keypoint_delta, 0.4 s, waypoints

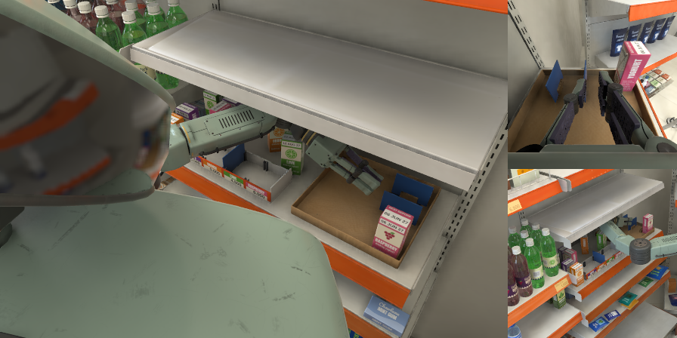R 233 564 585, 72 40 -56, -61 0 -79, 19. Base. Camera 1417, -2 67 75, 100 4 0

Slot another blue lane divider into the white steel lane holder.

R508505505499502502500502502 B499500500
